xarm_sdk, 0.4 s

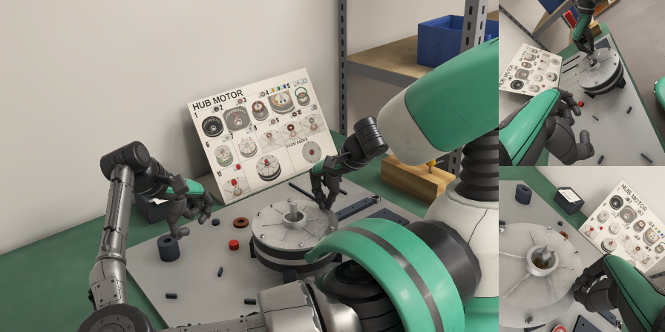R 471 -87 121, 3 0 -100, 99 11 3, 0, tips 15 41 124, 24 49 125, 6 52 125, -10 41 63, -21 40 57. L 485 236 191, -1 0 -100, -31 95 0, 16, tips 17 -25 106, 17 -69 108, 6 -44 74, -10 -40 66, -21 -39 60. Base. Camera -269 554 742, 76 -46 -46, -56 -83 -9
right.set_servo_cartesian([471.0, -86.7, 121.4, 178.3, 0.0, 96.2])
right.set_gripper_position(0)
right.move_thumb(15.3, 40.8, 124.0)
right.move_index(23.8, 49.0, 124.7)
right.move_middle(6.4, 52.1, 124.8)
right.move_ring(-9.9, 40.6, 62.8)
right.move_little(-21.4, 40.0, 56.6)
left.set_servo_cartesian([484.7, 236.4, 191.3, -180.0, -0.4, -162.2])
left.set_gripper_position(141)
left.move_thumb(17.2, -25.2, 106.4)
left.move_index(17.0, -68.6, 107.7)
left.move_middle(6.0, -43.6, 73.9)
left.move_ring(-9.6, -40.4, 66.2)
left.move_little(-21.0, -38.7, 59.8)
base.move(0.0, 0.0, 0.0)

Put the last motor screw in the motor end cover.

right.set_servo_cartesian([471.1, -86.7, 121.3, 178.3, 0.0, 96.1])
right.set_gripper_position(33)
right.move_thumb(15.2, 37.4, 124.6)
right.move_index(23.8, 55.8, 125.2)
right.move_middle(6.4, 55.7, 124.8)
right.move_ring(-9.9, 40.5, 65.7)
right.move_little(-21.2, 39.1, 59.6)
left.set_gripper_position(139)
left.move_thumb(17.2, -24.9, 106.5)
left.move_index(16.8, -68.6, 107.7)
left.move_middle(6.0, -43.7, 74.1)
left.move_ring(-9.6, -40.5, 66.2)
left.move_little(-20.9, -38.7, 60.0)
base.move(0.0, 0.1, 0.0)
